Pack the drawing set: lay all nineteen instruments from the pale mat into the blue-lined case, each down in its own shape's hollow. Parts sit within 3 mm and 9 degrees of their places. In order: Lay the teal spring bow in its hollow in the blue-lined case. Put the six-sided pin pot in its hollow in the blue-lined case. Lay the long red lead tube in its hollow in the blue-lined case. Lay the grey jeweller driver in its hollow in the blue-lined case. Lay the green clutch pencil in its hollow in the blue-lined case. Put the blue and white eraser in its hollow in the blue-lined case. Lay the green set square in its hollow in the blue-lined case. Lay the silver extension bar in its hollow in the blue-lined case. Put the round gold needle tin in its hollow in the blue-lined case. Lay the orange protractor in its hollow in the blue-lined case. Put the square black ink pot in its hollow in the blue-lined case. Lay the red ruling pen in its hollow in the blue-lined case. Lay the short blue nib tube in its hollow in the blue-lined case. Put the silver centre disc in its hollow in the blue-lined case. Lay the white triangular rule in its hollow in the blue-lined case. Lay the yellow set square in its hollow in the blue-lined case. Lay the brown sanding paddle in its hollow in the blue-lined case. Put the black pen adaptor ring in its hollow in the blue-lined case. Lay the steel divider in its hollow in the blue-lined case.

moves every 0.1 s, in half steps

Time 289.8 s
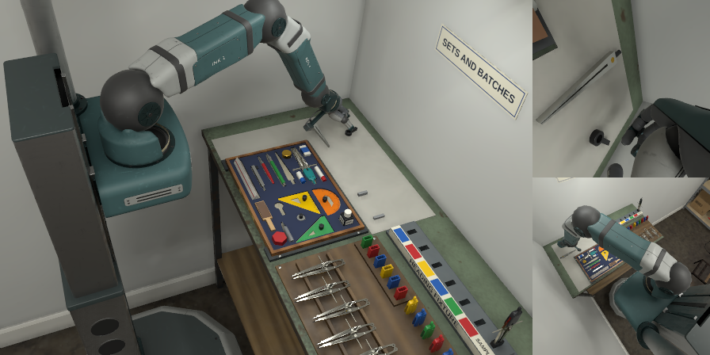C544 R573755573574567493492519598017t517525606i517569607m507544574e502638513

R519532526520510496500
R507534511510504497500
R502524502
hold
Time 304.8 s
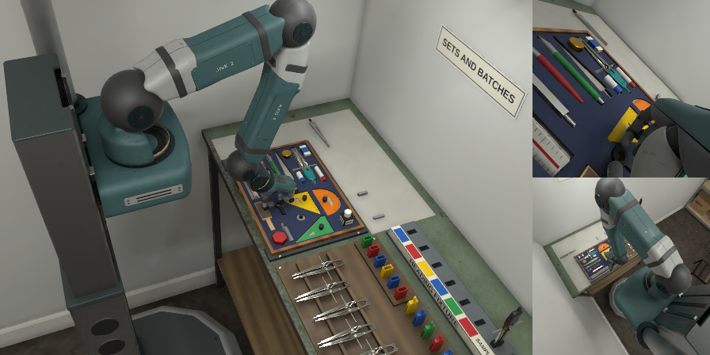C544 R516764495500600501590500544014t517526607i517567608m507544568e515627490

Rm500500501
Rt500499499
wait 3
R502482500
R502468504t500502500i500499499m500500505
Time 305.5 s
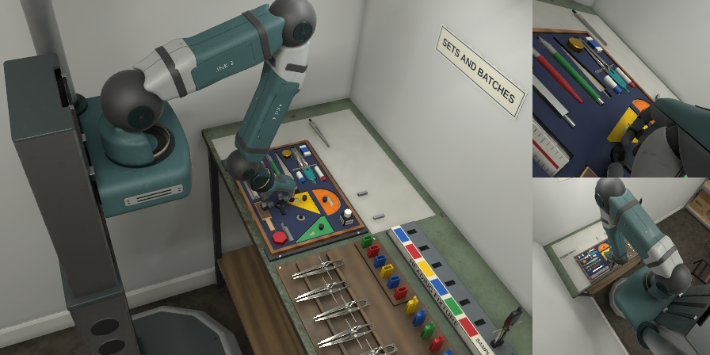C544 R516763495500600501590500544016t517525606i517568608m507544569e515626490

R511472525502498502500i501497498
R521484550506498501500t500503501i500498500
R530494571508498503500t500501500i500498500
R529500583508496503500i500501500
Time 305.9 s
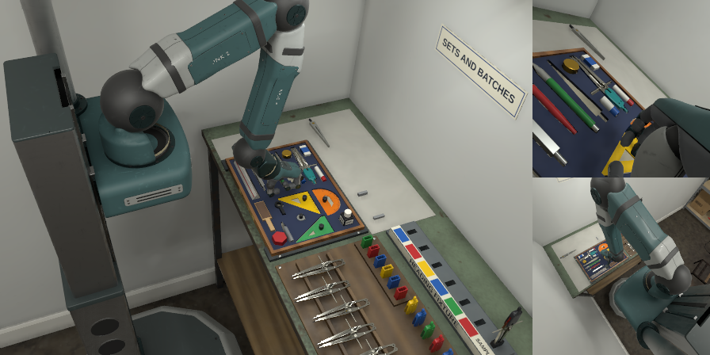C544 R520759505498600505589499545012t517528606i517566608m507544574e511620494

R532500591510498503500t500501499i500498499
R534498595512500503500t500500501i500500501
R536498597513500505500t500500501i500500501
R536500595511502505500
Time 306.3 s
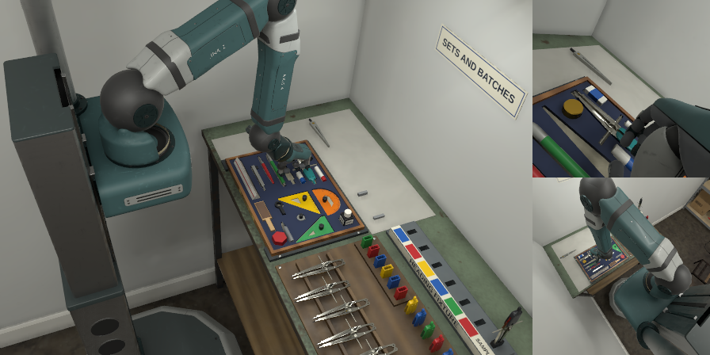C544 R527759525495599512589498546012t517528607i517566608m507544574e505619502

R536500595511502505500
R534500595513504505500
R534500595513504505500
R536500595511504505500
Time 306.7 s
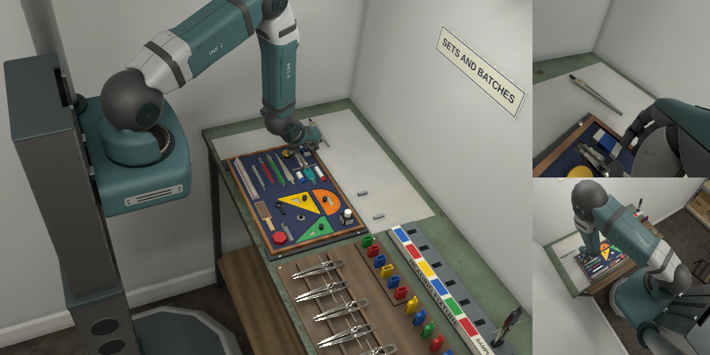C544 R535759546492597521590498544012t517528607i517566608m507544574e502622508

R536498595511506505500
R536500593513506505500
R533500587511506505500
R528500577509506505500
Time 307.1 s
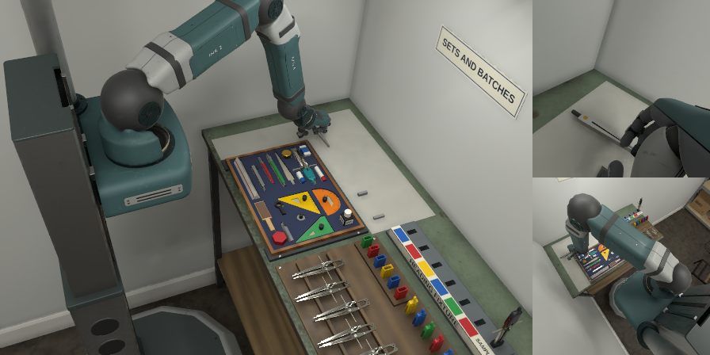C544 R542759567488595528592499540012t517528607i517566608m507544574e500629513

R525500568508506503500
R522504556508504503500
R516514539
R510520523504502502500
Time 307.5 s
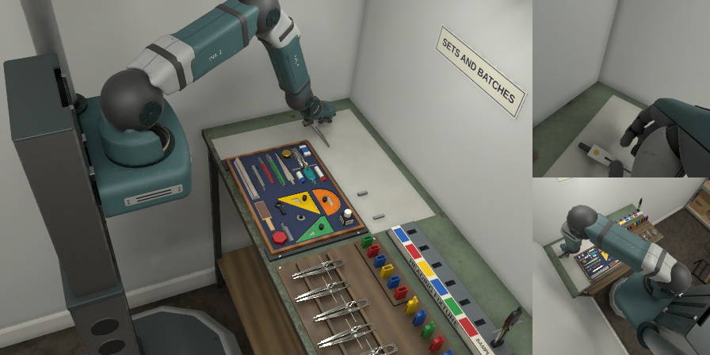C544 R546760579486593533593500537012t517528607i517566608m507544574e499636515

R505514510
R500506502
hold
R500500498
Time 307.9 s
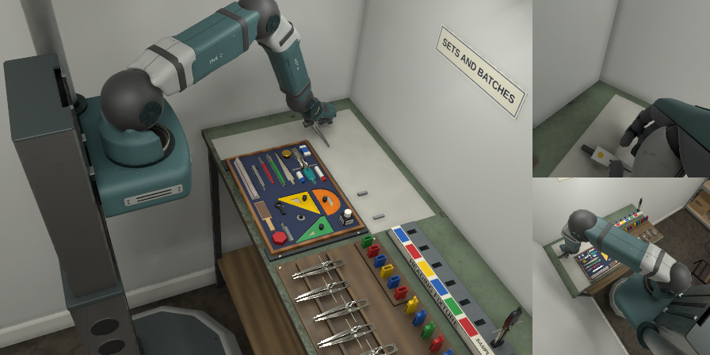C544 R547762581486593534593500537012t517528607i517566608m507544574e499638516

hold
hold
R500508498
R500516496
R500520496
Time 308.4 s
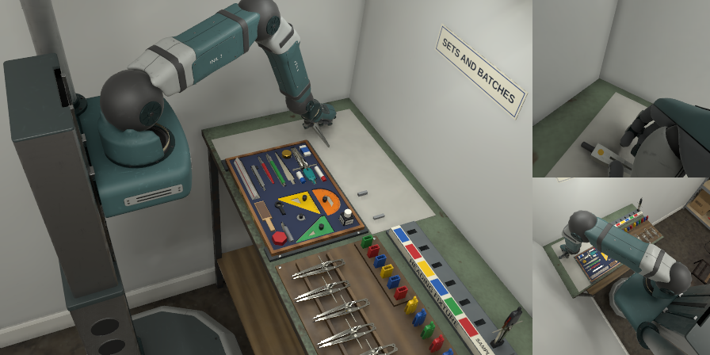C544 R547764580486593534593500537012t517528607i517566608m507544574e499640516

R500518498
R502514500500500500500
R502512500t501505500i501495500
hold
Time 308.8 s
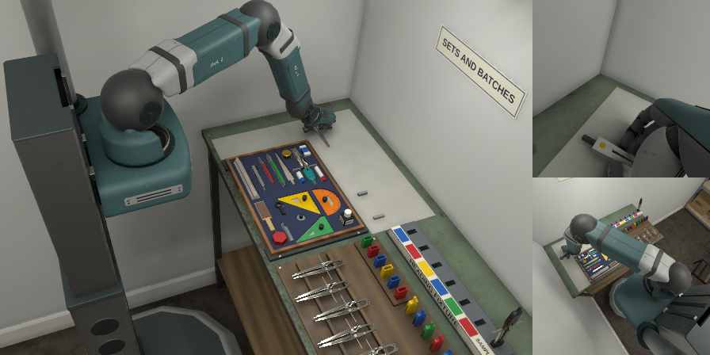C544 R547767580486593534593500537011t517529607i518565608m507544574e499643516

Rt500504500i500494500
Ri500495500
Rt500502500i500497500
Rt500499498i500498498
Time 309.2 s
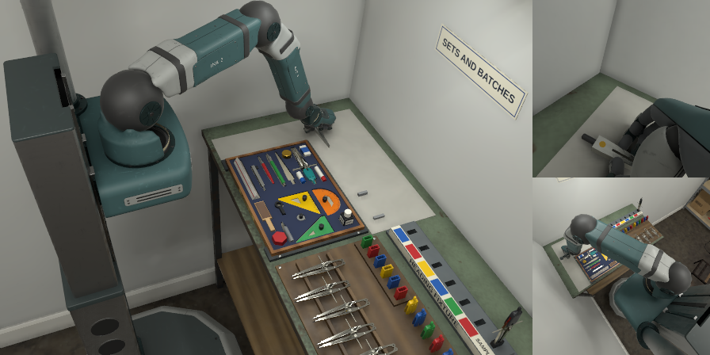C544 R547767580486593534593500537005t517532607i518559609m507544574e499643516

Rt501502497i501496497m500500497
Rt500505497i501494496
R500496500t501505498m500500497
R500484500t500506498i501493497m500500497
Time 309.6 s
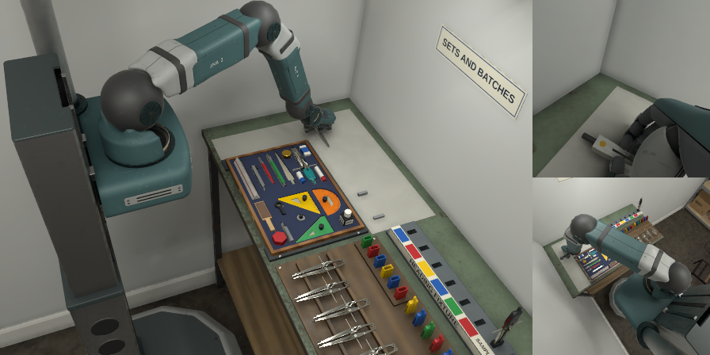C544 R547767580486593534593500537004t518533606i518559607m507544571e499643516

R498468498498498500500m500500497
R495454492490490497500t500506497m500500497
R493448487479480496500m500500497
R489456475465466494500
